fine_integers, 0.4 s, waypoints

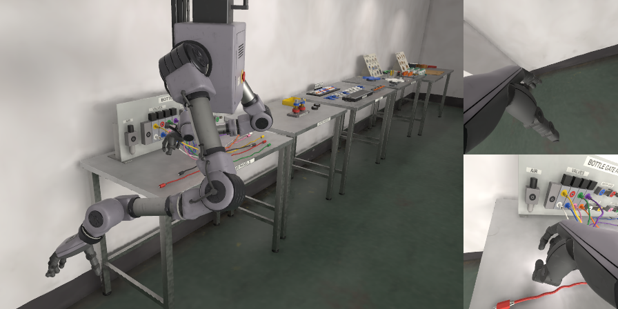R 294 -385 125, 31 20 -93, 47 -88 -3, 10, tips 15 29 109, 22 64 110, 5 44 74, -11 40 66, -27 38 59. L 311 392 64, 0 0 -100, -100 0 0, 96, tips 15 12 123, 26 -105 124, 5 -106 125, -16 -106 122, -40 -102 103. Base. Camera -229 1215 764, 12 -93 -36, -99 -14 2
29417,-38462,12511,-28881,-7132,-5355,1042,1534,2857,10864,2247,6439,10951,500,4361,7419,-1128,3986,6605,-2703,3753,5924,31082,39167,6385,-22208,22196,-1,9600,1502,1199,12308,2592,-10543,12444,500,-10619,12530,-1611,-10633,12168,-3972,-10202,10318,0,0,0

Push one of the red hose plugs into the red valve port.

27290,-31557,4933,-26242,-12644,-4428,1061,1514,2776,10865,2254,6417,10954,500,4399,7421,-1156,4067,6569,-2732,3746,5933,31074,39162,6385,-22209,22200,-14,9600,1502,1199,12308,2592,-10543,12444,500,-10619,12530,-1612,-10633,12168,-3972,-10202,10318,16,-7,4
